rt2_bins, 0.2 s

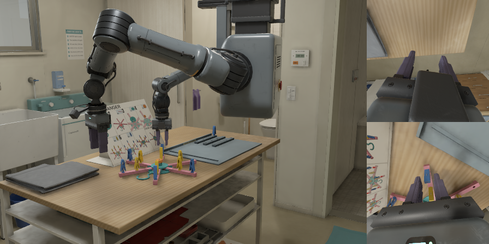R 486 -321 84, 0 0 -100, -95 -30 0, 30. L 495 236 207, 0 -1 -100, -85 53 0, 59. Base. Camera -199 1309 542, 32 -93 -20, -94 -33 -1

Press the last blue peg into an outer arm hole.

0 123 111 157 128 128 121 164 128 128 128 128 128 128 94 128 128 128
